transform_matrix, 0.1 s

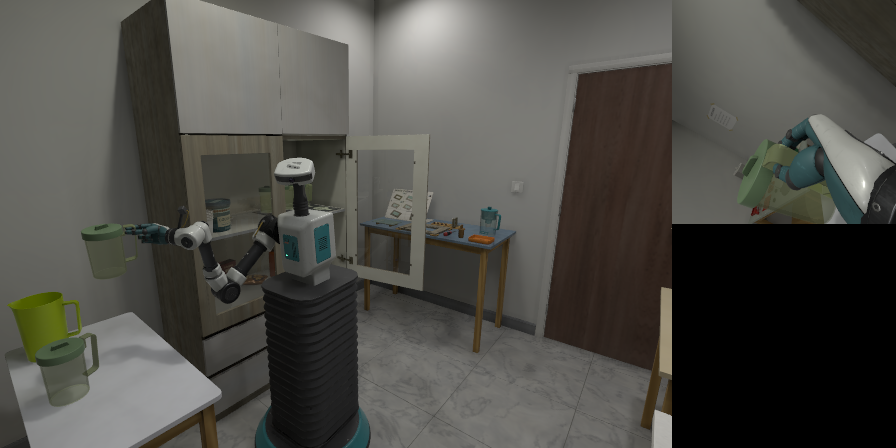R 566 -343 1257, 93 -35 9, -35 -94 0, 9, tips 14 31 124, 23 51 124, 7 60 126, -10 42 56, -22 42 51. Base. Camera 1046 1015 1558, -76 -61 -23, -63 78 -1
matrix: -0.082 -0.348 0.934 0.566 0.025 -0.937 -0.347 -0.343 0.996 -0.005 0.086 1.257; gripper: 0.009; thumb: 0.014 0.031 0.124; index: 0.023 0.051 0.124; middle: 0.007 0.060 0.126; ring: -0.010 0.042 0.056; little: -0.022 0.042 0.051
base: 0.000 0.000 0.000

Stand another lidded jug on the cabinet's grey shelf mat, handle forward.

matrix: -0.085 -0.348 0.934 0.564 0.027 -0.938 -0.346 -0.342 0.996 -0.004 0.089 1.258; gripper: 0.000; thumb: 0.017 0.050 0.119; index: 0.022 0.048 0.123; middle: 0.006 0.049 0.122; ring: -0.011 0.042 0.056; little: -0.021 0.041 0.051
base: -0.028 0.009 -0.041
